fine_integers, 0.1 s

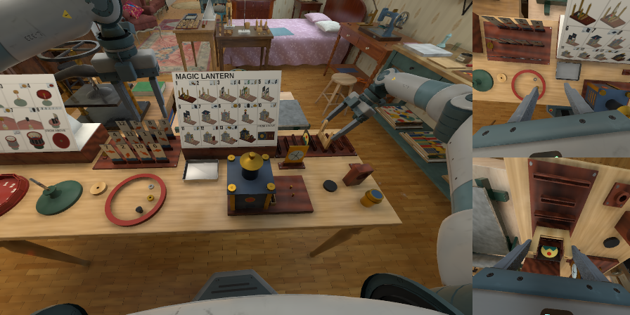R 712 -487 101, 1 50 -86, -100 4 1, 103. L 585 217 312, 0 0 -100, 18 -98 0, 68. Base. Camera 134 -7 621, 65 -5 -76, -8 -100 0
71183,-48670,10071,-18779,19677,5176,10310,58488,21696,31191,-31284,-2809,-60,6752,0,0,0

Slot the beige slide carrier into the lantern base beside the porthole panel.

71061,-48603,16103,-18767,19622,5105,9307,58464,21715,31205,-31286,-2809,-65,6752,9,0,0
